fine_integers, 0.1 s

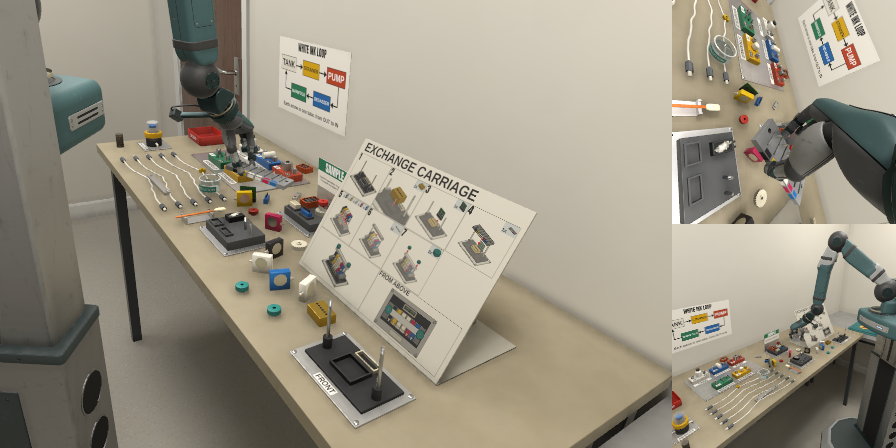R 423 -280 160, -8 -25 -97, 95 -32 0, 28, tips 14 16 124, 16 73 125, 6 45 63. Base. Camera -680 -454 541, 91 -3 -42, 0 -100 7
42330,-28039,16035,24080,17373,-3197,2800,1421,1591,12414,1575,7289,12544,641,4492,6304,0,0,0

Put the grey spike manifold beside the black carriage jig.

42357,-28031,16044,24083,17335,-3274,1301,1612,3836,11934,1807,5085,11942,645,4455,6323,-4230,95,-523
